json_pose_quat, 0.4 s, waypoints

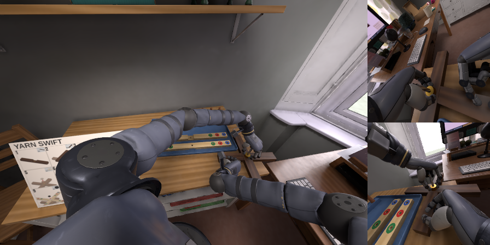R 522 146 34, 55 58 -60, 74 -68 2, 1, tips 19 34 123, 17 56 124, 6 44 73, -10 41 65, -21 39 58. L 615 77 42, 0 0 -100, 2 100 0, 20, tips 16 -29 124, 23 -63 125, 5 -65 125, -10 -43 56, -22 -42 51. Base. Head 46 44. Camera 104 59 638, 50 52 -69, 72 -69 0
{"right": {"position": [0.522, 0.146, 0.034], "rotation": [0.173, -0.818, -0.363, -0.413], "gripper": 0.001, "thumb": [0.019, 0.034, 0.123], "index": [0.017, 0.056, 0.124], "middle": [0.006, 0.044, 0.073], "ring": [-0.010, 0.041, 0.065], "little": [-0.021, 0.039, 0.058]}, "left": {"position": [0.615, 0.077, 0.042], "rotation": [0.000, -0.011, -1.000, -0.001], "gripper": 0.020, "thumb": [0.016, -0.029, 0.124], "index": [0.023, -0.063, 0.125], "middle": [0.005, -0.065, 0.125], "ring": [-0.010, -0.043, 0.056], "little": [-0.022, -0.042, 0.051]}, "base": [0.000, 0.000, 0.000], "head": [0.803, 0.763]}

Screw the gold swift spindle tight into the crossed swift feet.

{"right": {"position": [0.520, 0.147, 0.022], "rotation": [0.175, -0.822, -0.364, -0.401], "gripper": 0.006, "thumb": [0.015, 0.032, 0.124], "index": [0.015, 0.061, 0.125]}, "left": {"position": [0.619, 0.076, 0.041], "rotation": [0.000, 0.018, -1.000, 0.002], "gripper": 0.025, "thumb": [0.016, -0.026, 0.124], "index": [0.024, -0.067, 0.125], "middle": [0.005, -0.068, 0.125], "ring": [-0.010, -0.043, 0.055], "little": [-0.021, -0.041, 0.052]}}
